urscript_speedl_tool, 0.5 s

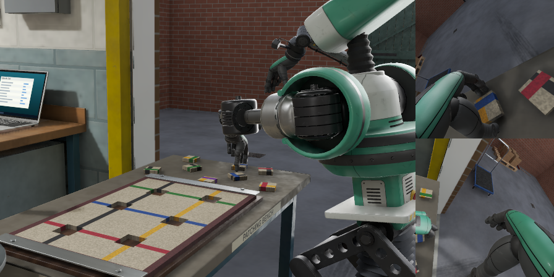R 253 172 1720, -1 100 2, -50 -2 86, 96, tips 15 -12 123, 21 106 124, 4 106 125, -13 107 122, -28 104 102. L 124 434 1670, 0 100 1, -30 2 -95, 62, tips 15 -8 124, 24 -85 126, 6 -85 125, -10 -40 66, -22 -39 60. Base. Camera 1248, 0 20 98, 100 -2 0

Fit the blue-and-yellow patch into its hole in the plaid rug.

speedl(in_tool([0.000, 0.000, 0.000, 0.00, 0.00, 0.00]), a=5) # right
rq_move(0) # right
set_thumb([0.000, 0.000, 0.000]) # right
set_index([0.000, 0.000, 0.000]) # right
set_middle([0.000, 0.000, 0.000]) # right
set_ring([0.000, 0.000, 0.000]) # right
set_little([0.000, 0.000, 0.000]) # right
speedl(in_tool([0.001, 0.000, -0.007, 0.00, 0.00, 0.00]), a=5) # left
rq_move(122) # left
set_thumb([0.002, -0.004, 0.000]) # left
set_index([0.000, 0.010, 0.000]) # left
set_middle([0.001, 0.011, 0.000]) # left
set_ring([0.000, 0.000, 0.000]) # left
set_little([0.000, 0.000, 0.000]) # left
set_base([0.000, 0.000, 0.000])
